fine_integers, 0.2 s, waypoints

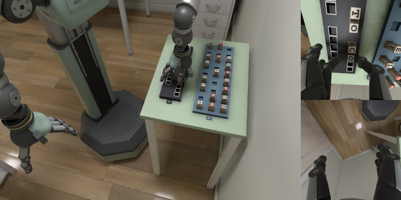R 391 -467 232, 0 0 -100, 0 100 0, 126, tips 0 -75 145, 23 74 147, 0 74 147, -23 74 147. L 473 102 38, -1 0 -100, 93 36 -1, 13, tips 0 16 144, 23 -78 145, 0 -14 146, -23 -78 145. Base. Camera 811 -484 803, -40 44 -81, 80 59 -7
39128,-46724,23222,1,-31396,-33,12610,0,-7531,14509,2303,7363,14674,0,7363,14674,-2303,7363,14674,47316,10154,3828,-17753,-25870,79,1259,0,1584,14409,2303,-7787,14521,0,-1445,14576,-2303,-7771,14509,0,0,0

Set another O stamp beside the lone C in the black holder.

39127,-46724,23226,1,-31394,-12,12610,0,-7528,14510,2303,7361,14675,0,7360,14675,-2303,7360,14675,47374,10158,3661,-17748,-25870,79,0,0,1384,14309,2303,-7778,14528,0,-1145,14476,-2303,-7796,14561,-3,-4,-2
